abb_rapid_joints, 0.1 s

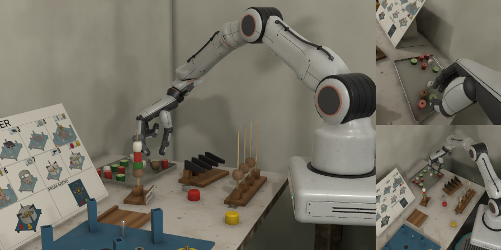R joints 49 55 66 -115 -72 117, 618 -406 61, -6 22 -97, 97 26 0, 28, tips 21 41 177, 34 91 178, 9 91 178, -14 57 93, -30 55 85. Torso joints 530. Base. Camera 278 1291 522, 13 -97 -21, -99 -13 0
MoveAbsJ [49.0,55.2,65.9,-114.8,-71.5,116.6], vmax, fine, tool0;
g_MoveTo 28.4;
Set_thumb [21.4,41.5,176.8];
Set_index [33.7,91.1,178.1];
Set_middle [8.8,91.2,178.0];
Set_ring [-13.7,57.0,93.5];
Set_little [-30.2,55.3,84.5];
Set_torso [529.8];
Set_base [0.0,0.0,0.0];

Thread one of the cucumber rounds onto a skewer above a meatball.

MoveAbsJ [49.0,55.5,65.9,-115.0,-71.0,116.0], vmax, fine, tool0;
g_MoveTo 28.3;
Set_thumb [21.5,42.0,176.9];
Set_index [33.6,90.3,178.1];
Set_middle [8.8,90.9,178.0];
Set_ring [-13.8,57.5,93.1];
Set_little [-29.9,55.5,84.2];
Set_base [-0.1,0.0,0.0];
